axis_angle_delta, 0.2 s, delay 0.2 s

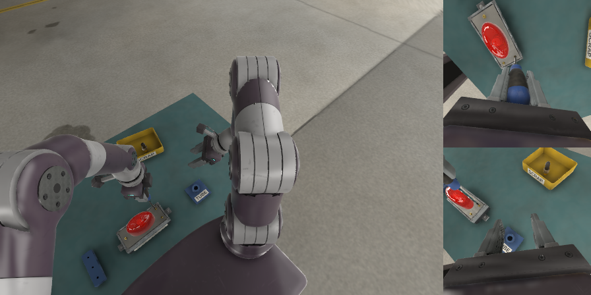R 386 -256 179, 51 52 -69, 72 -70 1, 50. L 378 -47 193, 6 2 -100, 79 -61 3, 30. Base. Camera -4 -50 854, 43 -38 -82, -66 -75 0

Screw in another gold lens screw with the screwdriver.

right position: 0.0 0.0 0.0
left position: -0.3 0.1 0.0; rotation: 0.00 0.00 1.00 53.4; gripper: 2.1
base: 0.0 0.0 0.0
